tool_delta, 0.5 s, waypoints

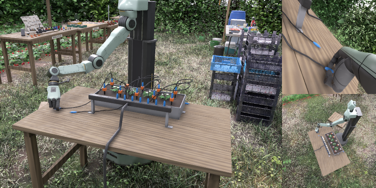R -541 750 1505, 1 100 -5, 23 -5 -97, 0, tips 22 42 128, 25 66 130, 8 53 79, -13 49 70. Base. Camera 1507, 1 38 93, 100 -3 0

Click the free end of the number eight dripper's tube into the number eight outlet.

R506503474497500498500t504524487i505477485m500501498r500502498 B500500500
